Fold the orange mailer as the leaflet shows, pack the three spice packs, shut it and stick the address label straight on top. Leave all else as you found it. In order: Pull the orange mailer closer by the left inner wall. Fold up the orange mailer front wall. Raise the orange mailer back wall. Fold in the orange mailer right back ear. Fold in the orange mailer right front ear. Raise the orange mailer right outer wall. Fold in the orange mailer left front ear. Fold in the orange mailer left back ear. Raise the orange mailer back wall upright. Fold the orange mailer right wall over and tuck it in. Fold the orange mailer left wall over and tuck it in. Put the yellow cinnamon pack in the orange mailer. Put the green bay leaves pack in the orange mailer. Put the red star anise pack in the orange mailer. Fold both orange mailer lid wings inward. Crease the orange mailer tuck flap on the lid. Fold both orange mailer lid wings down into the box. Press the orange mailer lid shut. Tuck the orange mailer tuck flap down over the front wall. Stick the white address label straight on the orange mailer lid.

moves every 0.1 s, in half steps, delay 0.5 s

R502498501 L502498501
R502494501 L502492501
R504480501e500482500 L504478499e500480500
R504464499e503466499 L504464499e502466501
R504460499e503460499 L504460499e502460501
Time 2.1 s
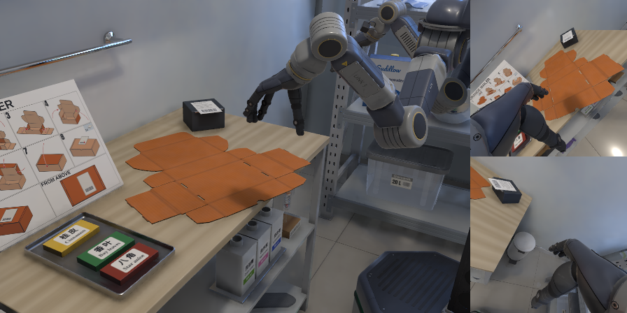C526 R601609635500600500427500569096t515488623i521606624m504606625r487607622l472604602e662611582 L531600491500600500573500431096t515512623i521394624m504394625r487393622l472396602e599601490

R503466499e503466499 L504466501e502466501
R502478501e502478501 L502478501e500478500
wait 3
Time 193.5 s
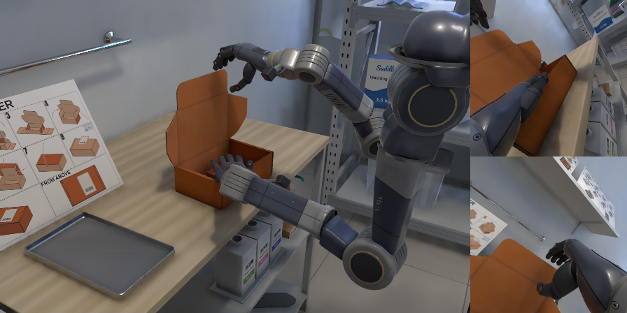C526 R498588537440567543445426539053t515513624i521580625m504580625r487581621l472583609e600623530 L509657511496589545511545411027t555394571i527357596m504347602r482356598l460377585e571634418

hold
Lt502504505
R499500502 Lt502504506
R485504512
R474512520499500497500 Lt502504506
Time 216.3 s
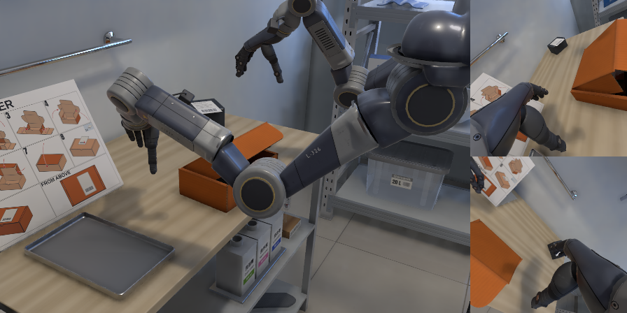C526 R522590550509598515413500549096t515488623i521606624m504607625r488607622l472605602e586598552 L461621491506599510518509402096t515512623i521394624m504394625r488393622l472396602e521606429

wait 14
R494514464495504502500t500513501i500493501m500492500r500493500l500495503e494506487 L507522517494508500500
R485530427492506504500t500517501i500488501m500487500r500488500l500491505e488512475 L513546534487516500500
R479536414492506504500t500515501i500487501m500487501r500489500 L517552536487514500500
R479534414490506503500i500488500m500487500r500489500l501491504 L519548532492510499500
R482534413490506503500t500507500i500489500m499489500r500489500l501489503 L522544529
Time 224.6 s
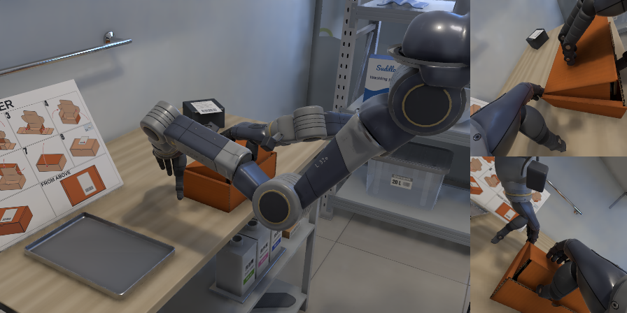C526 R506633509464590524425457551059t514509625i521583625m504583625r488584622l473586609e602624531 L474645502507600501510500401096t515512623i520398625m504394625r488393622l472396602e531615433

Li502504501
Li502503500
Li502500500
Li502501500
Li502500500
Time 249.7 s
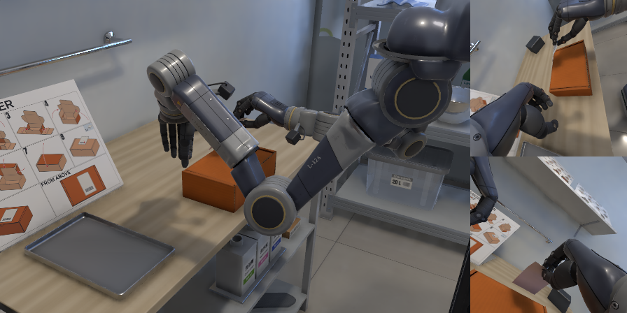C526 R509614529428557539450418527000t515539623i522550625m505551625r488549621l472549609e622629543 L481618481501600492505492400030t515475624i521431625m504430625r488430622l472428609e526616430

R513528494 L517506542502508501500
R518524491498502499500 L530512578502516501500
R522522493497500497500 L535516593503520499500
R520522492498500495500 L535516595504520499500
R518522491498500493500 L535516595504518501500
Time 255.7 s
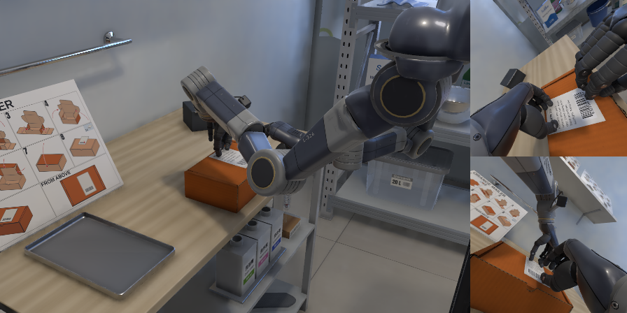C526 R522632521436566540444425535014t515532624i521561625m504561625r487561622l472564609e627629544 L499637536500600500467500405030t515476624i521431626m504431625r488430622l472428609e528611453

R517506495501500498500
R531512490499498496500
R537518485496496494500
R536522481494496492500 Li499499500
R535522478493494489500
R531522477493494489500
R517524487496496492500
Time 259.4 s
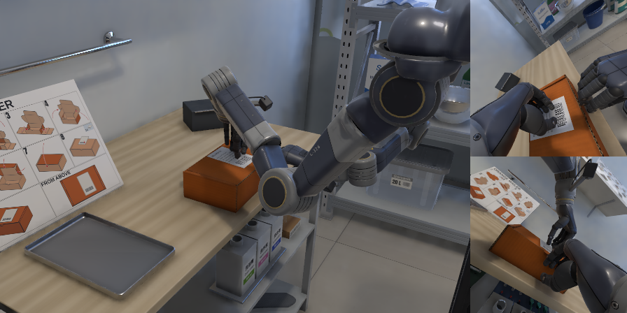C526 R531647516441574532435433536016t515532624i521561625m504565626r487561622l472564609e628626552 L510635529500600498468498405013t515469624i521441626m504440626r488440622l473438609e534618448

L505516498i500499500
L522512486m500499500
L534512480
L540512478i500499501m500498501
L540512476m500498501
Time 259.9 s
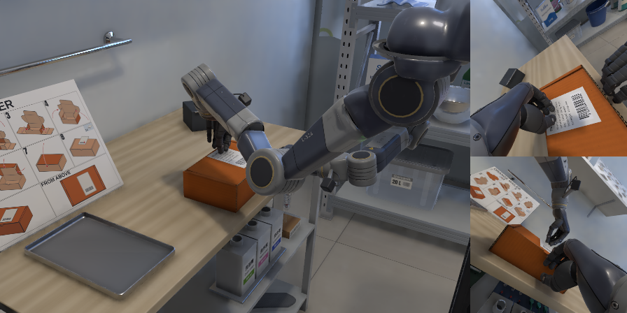C526 R531647516441574532435433536014t515532624i521561625m504562625r487561622l472564609e628626552 L499637536500600498468499405002t515462624i521445625m504445625r488444622l473442609e528611454

L540512476
L542512477i500497501
L543512475t502502501m500499501
L543512475
L540514478t502502501i501497501m500499501
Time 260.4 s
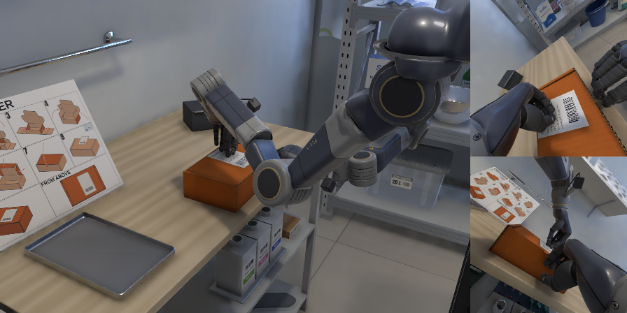C526 R531647516441574532435433535014t515532624i521561625m504562625r487561622l472564609e628626552 L506637532499600500468499405001t514461624i521446625m504444625r488444622l473442609e533617449

L527512484
L513512492
Lt502502501
L506512496
R504498499t500496500i500504500m500504500r500505500l500504500 L503506497t502506500i500493500m500495501r500496500l500496500
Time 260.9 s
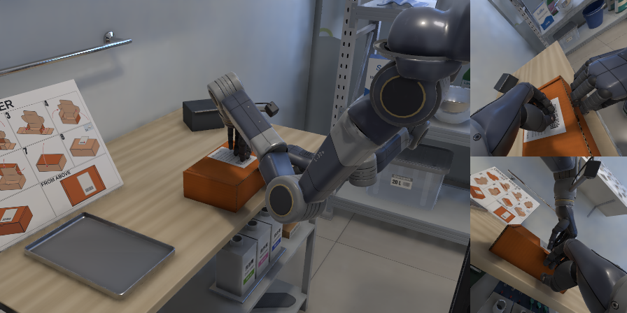C526 R531647516441574532435433535014t515532624i521561625m504562625r487561622l472564609e628626552 L515638527499600500468500405002t514461624i521445625m504444625r488444622l473442609e538621445

R515486493t500487500i500513500m500512500r500509500l500511500 L496480501t503517500i500483500m500486501r500489500l501492500e482488504
R524472487t500483500i500517500m501514500r500515500l499517500 L484450503498498499500t502528499i501473499m501474500r500480500l500486501
R523448489m501512500r500513500l500513500e486494510 L469436487502490501500t499520499i500481499m500483499r500484500l500483500
R516436491m500507500r500509500e480496508 L458444464504482499500t498509500i500492500m500490499r500490500l500485499
R509456493e489500500 L445460440507474498500i499500501m500498500r500494500
Re499500497 L438476423509470499500t499499500
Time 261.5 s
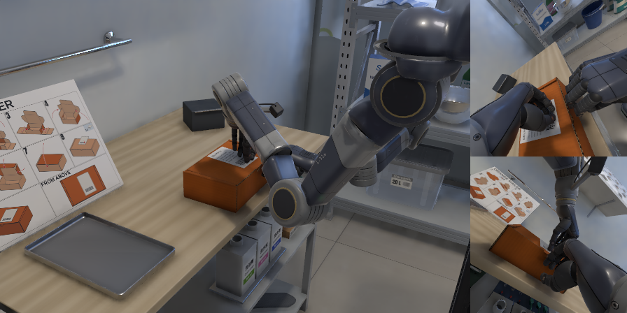C526 R531647516441574532435433535016t515531624i521562625m504563625r487563622l472565609e628626552 L517638526499600499468499405003t515462624i521443625m504444625r488443622l473441609e539622445

R500498500 L436482416508466501500
L437482419508466501500i500501500
L437484421508466501500
L437484419508466501500
L437482419508466501500
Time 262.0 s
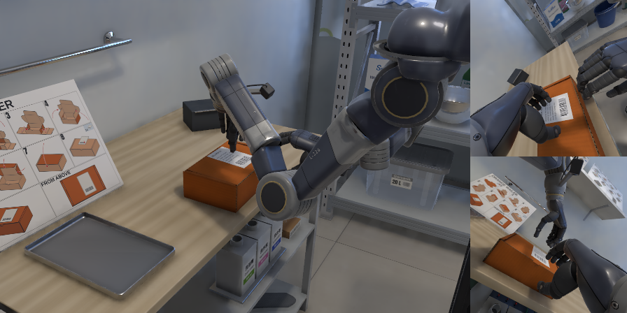C526 R536635513441574532435433535050t515515624i521579625m504579625r487580622l472582609e625625554 L505624517500600503483503401052t515487624i521420626m504420625r488421622l473418609e534620441

L444484425506468500500
L467490455504482499500
L490496486500494500500
L500498500
hold
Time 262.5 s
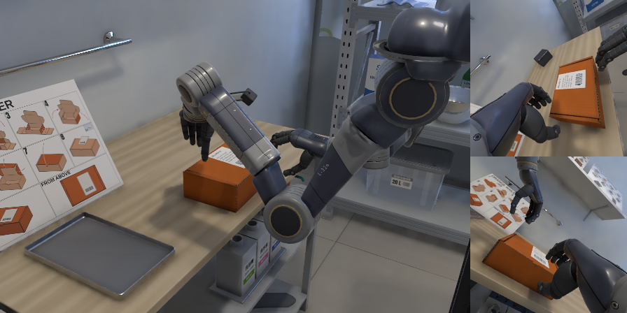C526 R535635514441574532435433535050t515514624i521579625m504579625r487580622l472582609e625625554 L486619495497599511516512402050t515486624i521421626m504420625r488420622l473418609e536623432

hold
hold
R503498497
L504498501
hold
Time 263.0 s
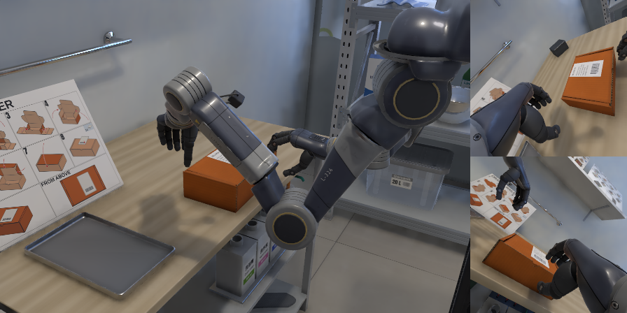C526 R535635514441574532435433535050t515514624i521579625m504579625r487580622l472582609e625625554 L479618487496599513528514405050t515486624i521421626m504420625r488420622l473418609e535623431

hold
L502500501
hold
B496500500
B484500500
R505498498 B468499500
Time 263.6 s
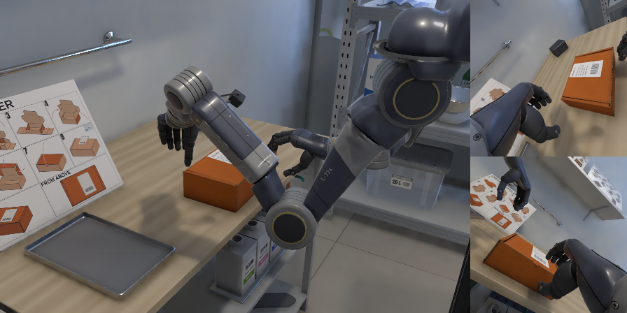C526 R536635513441574532435433535050t515514624i521579625m504579625r487580622l472582609e625625553 L480618487496599513528513405050t515486624i521421626m504420625r488420622l473418609e535623431

B456499499
B451499499
B454499500
B465499500
B481500500
hold
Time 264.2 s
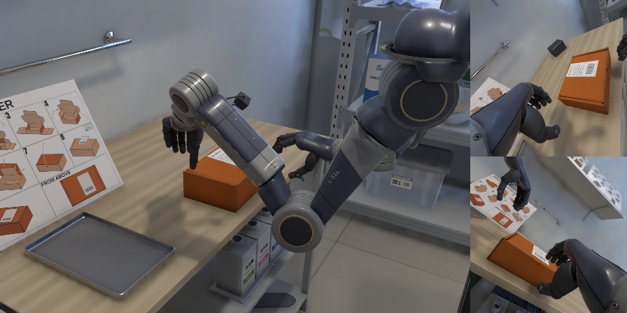C526 R543635509441574532435433536050t515514624i521579625m504579625r487580622l472582609e636625548 L487618483497599513528513405050t515486624i521421626m504420625r488420622l473418609e547623425

hold
hold
hold
hold
hold
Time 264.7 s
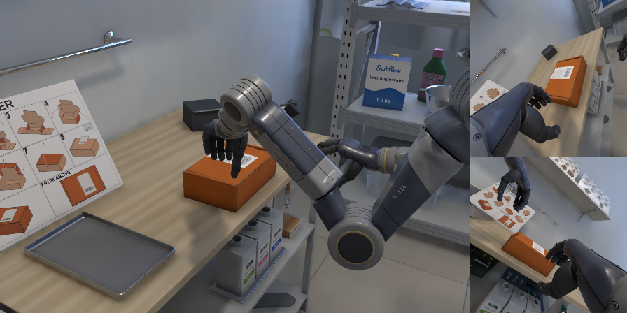C526 R561635499441574533435432535050t515514624i521579625m504579625r487580622l472582609e650625540 L506617473496599513528514405050t515486624i521421626m504420625r488420622l473418609e560623417

hold
hold
hold
hold
hold
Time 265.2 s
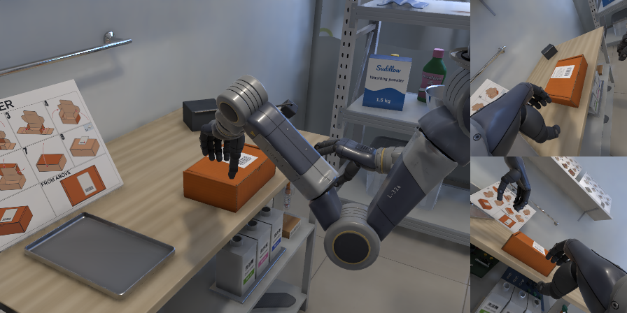C526 R560635500441574532435433536050t515514624i521579625m504579625r487580622l472582609e650625540 L504618474496599513528513405050t515486624i521421626m504420625r488420622l473418609e560623418

hold
hold
hold
hold
hold
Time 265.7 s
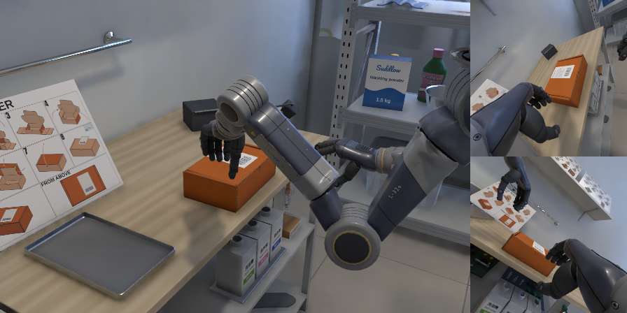C526 R560635500441574532435433536050t515514624i521579625m504579625r487580622l472582609e650625540 L504618474496599513528513405050t515486624i521421626m504420625r488420622l473418609e560623418

hold
hold
hold
hold
hold
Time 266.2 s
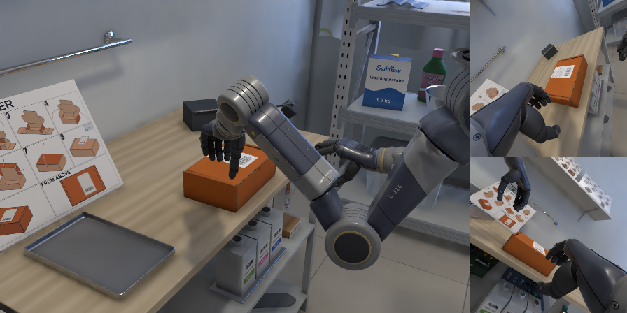C526 R560635500441574532435433536050t515514624i521579625m504579625r487580622l472582609e650625540 L504618474496599513528513405050t515486624i521421626m504420625r488420622l473418609e560623418

hold
hold
hold
hold
hold
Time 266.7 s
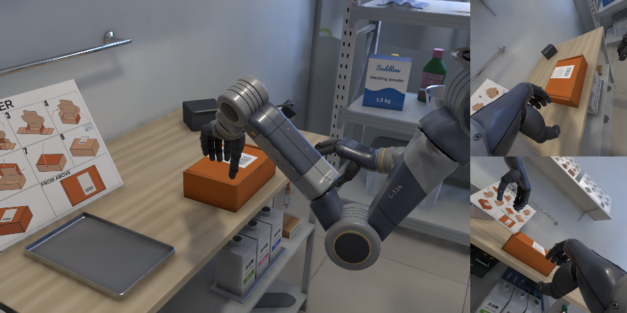C526 R560635500441574532435433536050t515514624i521579625m504579625r487580622l472582609e650625540 L504618474496599513528513405050t515486624i521421626m504420625r488420622l473418609e560623418

done
